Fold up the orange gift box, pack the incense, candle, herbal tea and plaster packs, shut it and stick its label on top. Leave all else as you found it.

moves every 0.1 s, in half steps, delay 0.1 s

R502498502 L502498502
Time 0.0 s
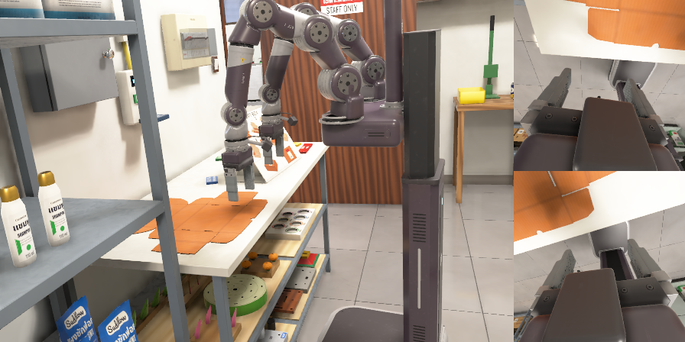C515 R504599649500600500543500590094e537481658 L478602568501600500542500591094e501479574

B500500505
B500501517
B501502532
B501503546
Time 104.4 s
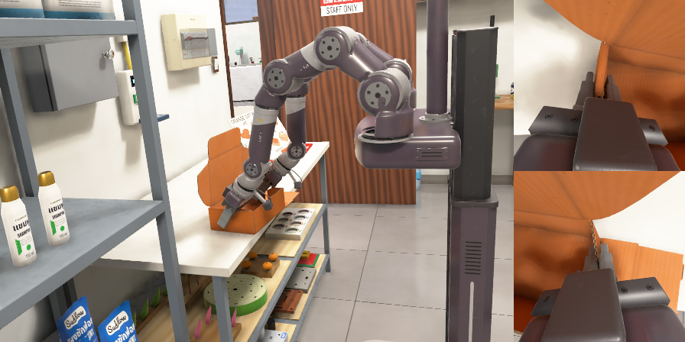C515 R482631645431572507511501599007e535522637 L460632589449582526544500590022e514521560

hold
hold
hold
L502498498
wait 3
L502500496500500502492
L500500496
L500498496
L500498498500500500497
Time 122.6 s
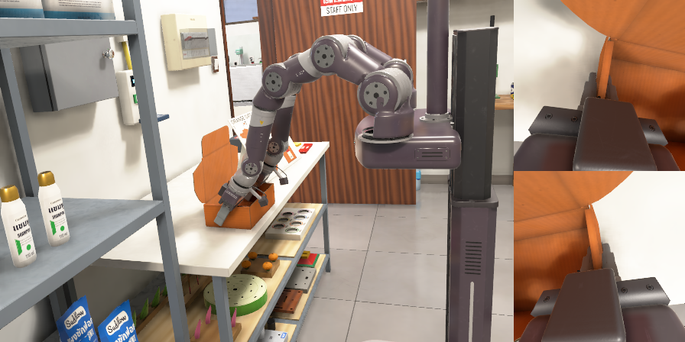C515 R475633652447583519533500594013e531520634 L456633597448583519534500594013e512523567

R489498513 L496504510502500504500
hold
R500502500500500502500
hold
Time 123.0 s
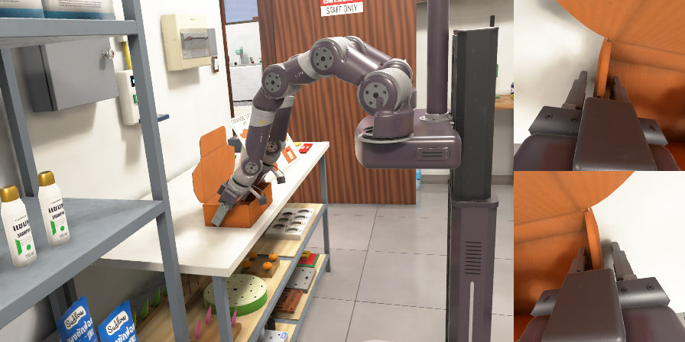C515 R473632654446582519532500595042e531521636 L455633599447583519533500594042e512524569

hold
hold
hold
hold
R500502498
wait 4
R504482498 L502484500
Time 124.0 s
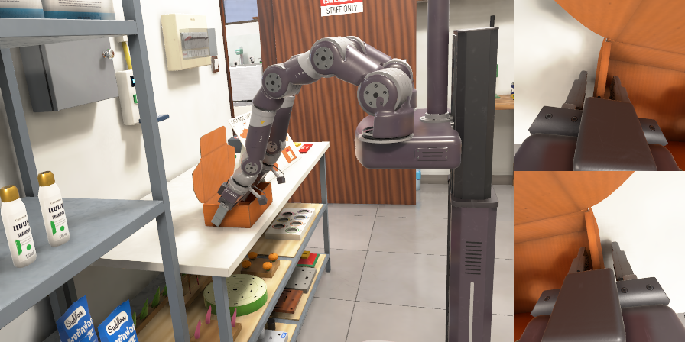C515 R473632654446582518532500595042e531521636 L455633599447583519534500594042e512524569

R506458498 L504460498
R508432496 L506434498
R514416495 L512418493
R522410501500502500500 L513406485504500502500
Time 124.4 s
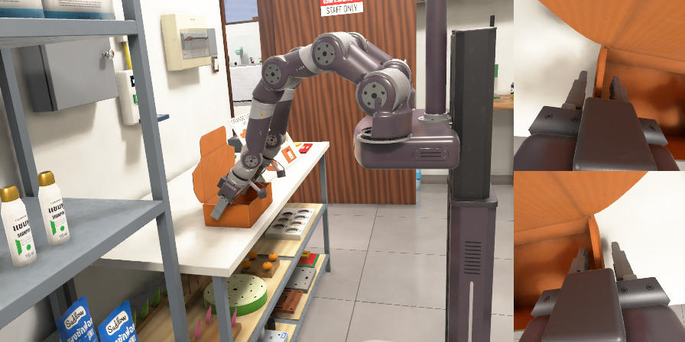C515 R474626654446582518532500595042e533513636 L455627599446582519534500594042e514516568

R534414510498504498500 L515404471506502500500
R563426527496510492500 L523420437504498496500
R592442540493516486500 L534440404502492492500
R606456545491518486500 L541456386502488492500
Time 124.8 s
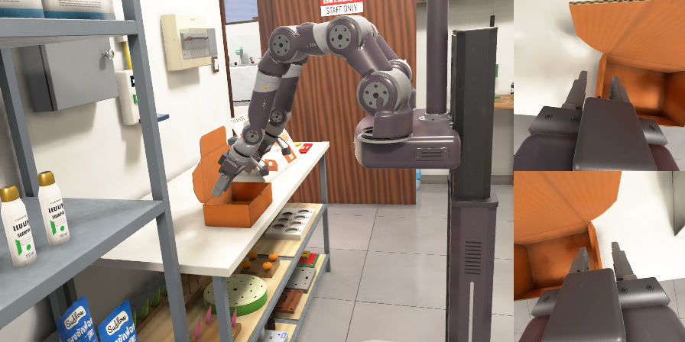C515 R482606657448583519536501593042e542495636 L459606591447582522533497594042e520499559

R610464547493520486500 L543468378502484492500
R614468545493524484500 L541474374500480492500
R614470543491526486500 L541480374499478488500
R612472543491526488500 L544486372493474468500
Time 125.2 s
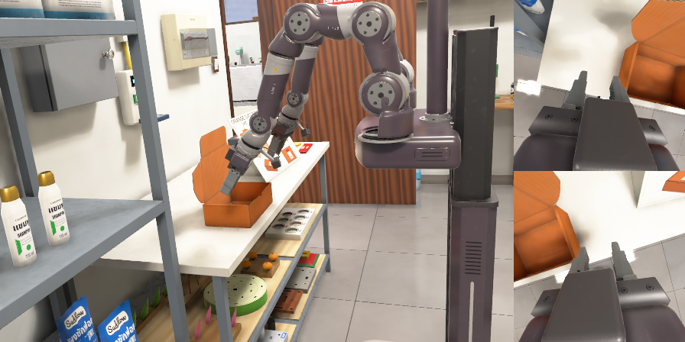C515 R503598666458588521547502588042e555483641 L467598570449584519525493597042e529488544

R610476541493526488500 L547490376486474451500
R577484529493518488500 L532492412488482462500
R543492514491510488500 L516496447495488482500
R524496507491506488500 L509498470496492492500
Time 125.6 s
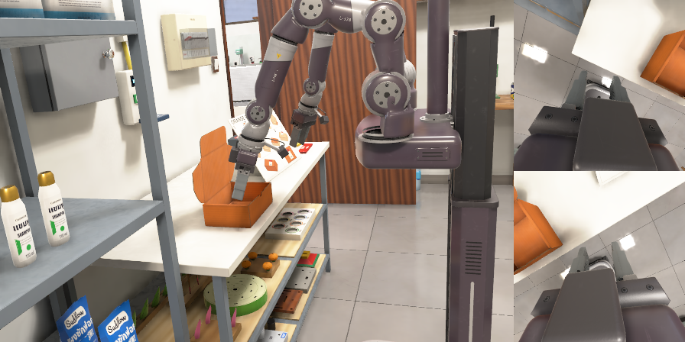C515 R527592675470593522563503577042e566475645 L477595544470595506505495600042e531481534

R518496503491506488500 L507498478498496494500
R522494509491506488500 L507498480498496496500
R527490517495506486500 L507496480498496496500
R522494509491504488500 L509496482498496496500
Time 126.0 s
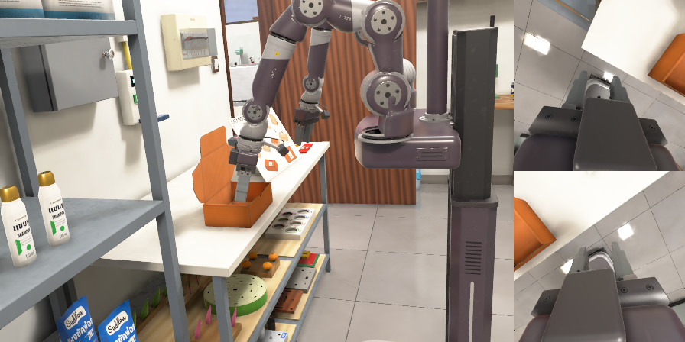C515 R531592676479596517567501574042e564472649 L478595538474597503501497600042e531480532

R518498497488504493500 L509496482498496496500
R518498497488504495500 L507496482500496498500
R518496501492504492500 L507496482500496498500
R520496501492504490500 L507498480498496496500
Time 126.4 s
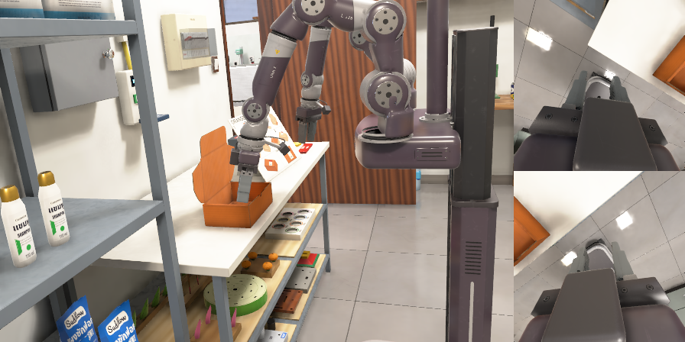C515 R535591677486598511570502572042e565471651 L480594535476597502498498600042e531480530

R522496501492504490500 L507498480498496496500
R520496503492504490500 L507496482498496496500
R520494503492506490500 L509496482500496496500
R542490508492512490500 L516494457500488492500
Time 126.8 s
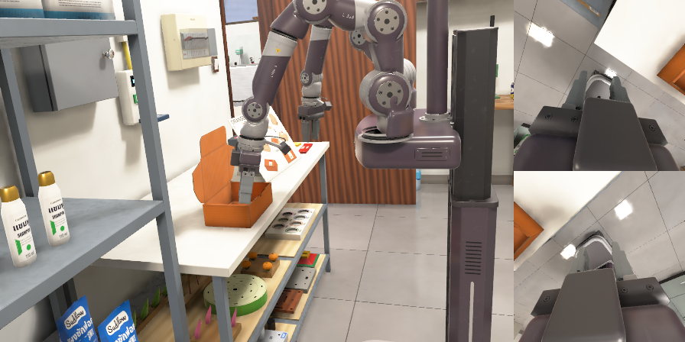C515 R539590678494600505572501570042e566471653 L481594531479598500495499600042e531479529

R579480521492524492500 L530490413497476486500
R607474525494534494500 L541486384499470480500
R619472525494538494500 L547482376501466480500
R619472525494540494500 L543482376503460482500
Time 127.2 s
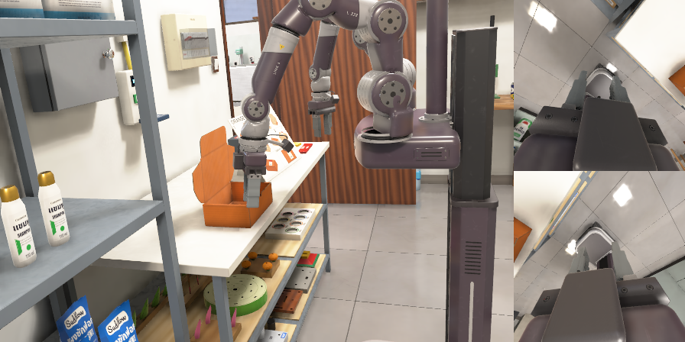C515 R555587682499600499583501556042e575468655 L487592515489599498480500598042e532477521

R617472525496542496500 L539482376505452486500
R615472521498544496500 L533482394504460492500
R617472519498544496500 L524486419498480496500
R619472519500544498500 L516490451
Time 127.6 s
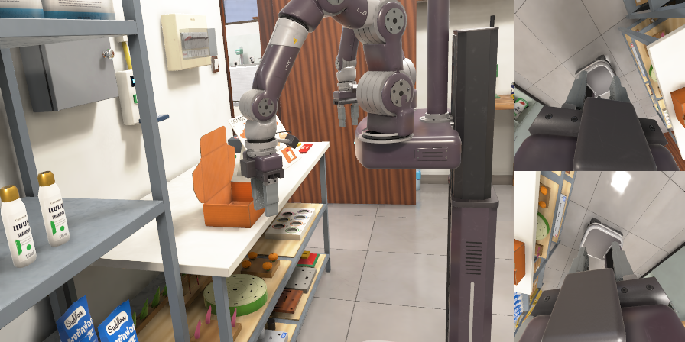C515 R580581687499600495596502528042e590464656 L495588489499600501451498587042e535477509

R619472517502544498500 L507494480
R619474515504548496500
R617472515508554494500
R603474511508546496500 L500500498500500500500
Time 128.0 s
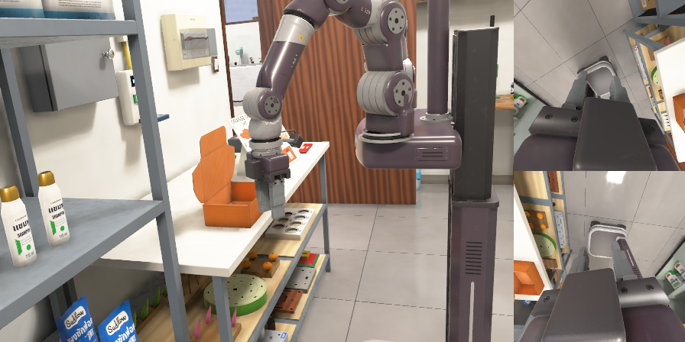C515 R606575691498600496600502493042e604461653 L497587483500600500449500586042e536476506

R578480507 L500500498
R548488504502506496500
hold
hold
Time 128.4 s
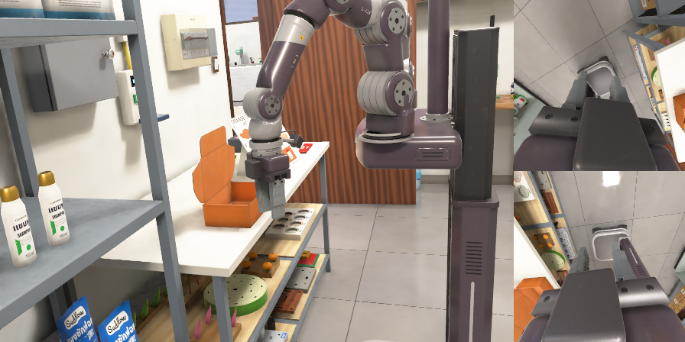C515 R623570693498600500596502473042e611461650 L497587483500600500449500586042e536476506

R500500500
hold
hold
hold
B501497500
